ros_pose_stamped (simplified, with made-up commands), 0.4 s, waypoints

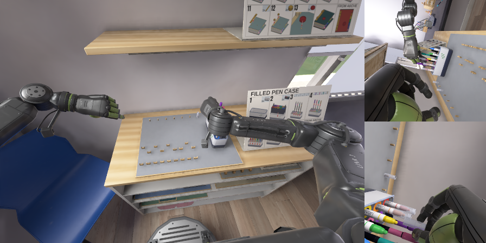R 533 -225 186, 51 -69 -52, 81 59 1, 3, tips 19 33 125, 22 56 124, 5 46 116, -9 34 64, -20 35 59. L 515 196 224, 46 -43 -78, 38 89 -26, 5, tips 22 -31 124, 21 -64 125, 5 -37 69, -9 -34 64, -20 -36 59. Base. Camera 102 -10 585, 69 -9 -72, -13 -99 0
right_pose: {position: {x: 0.5330, y: -0.2246, z: 0.1864}, orientation: {x: 0.396, y: 0.776, z: -0.220, w: 0.439}}
right_gripper: {position: 0.0031}
right_thumb: {thumb_x: 0.0191, thumb_y: 0.0328, thumb_z: 0.1248}
right_index: {index_x: 0.0219, index_y: 0.0561, index_z: 0.1237}
right_middle: {middle_x: 0.0049, middle_y: 0.0457, middle_z: 0.1158}
right_ring: {ring_x: -0.0091, ring_y: 0.0344, ring_z: 0.0642}
right_little: {little_x: -0.0201, little_y: 0.0348, little_z: 0.0589}
left_pose: {position: {x: 0.5146, y: 0.1958, z: 0.2240}, orientation: {x: 0.148, y: 0.931, z: -0.185, w: 0.279}}
left_gripper: {position: 0.0045}
left_thumb: {thumb_x: 0.0220, thumb_y: -0.0310, thumb_z: 0.1244}
left_index: {index_x: 0.0211, index_y: -0.0637, index_z: 0.1251}
left_middle: {middle_x: 0.0053, middle_y: -0.0373, middle_z: 0.0686}
left_ring: {ring_x: -0.0090, ring_y: -0.0340, ring_z: 0.0642}
left_little: {little_x: -0.0199, little_y: -0.0356, little_z: 0.0587}
base: {forward: 0.0000, left: 0.0000, turn_left: 0.000}

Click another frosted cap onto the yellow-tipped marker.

right_pose: {position: {x: 0.5305, y: -0.2286, z: 0.1863}, orientation: {x: 0.397, y: 0.776, z: -0.223, w: 0.438}}
right_gripper: {position: 0.0000}
right_thumb: {thumb_x: 0.0179, thumb_y: 0.0427, thumb_z: 0.1221}
right_index: {index_x: 0.0209, index_y: 0.0479, index_z: 0.1204}
right_middle: {middle_x: 0.0043, middle_y: 0.0477, middle_z: 0.1171}
right_ring: {ring_x: -0.0093, ring_y: 0.0345, ring_z: 0.0638}
right_little: {little_x: -0.0189, little_y: 0.0342, little_z: 0.0597}
left_pose: {position: {x: 0.5148, y: 0.1963, z: 0.2237}, orientation: {x: 0.149, y: 0.930, z: -0.184, w: 0.280}}
left_gripper: {position: 0.0044}
left_thumb: {thumb_x: 0.0219, thumb_y: -0.0309, thumb_z: 0.1244}
left_index: {index_x: 0.0221, index_y: -0.0636, index_z: 0.1247}
left_middle: {middle_x: 0.0054, middle_y: -0.0373, middle_z: 0.0686}
left_ring: {ring_x: -0.0091, ring_y: -0.0334, ring_z: 0.0645}
left_little: {little_x: -0.0192, little_y: -0.0352, little_z: 0.0594}
base: {forward: 0.0000, left: 0.0001, turn_left: 0.000}
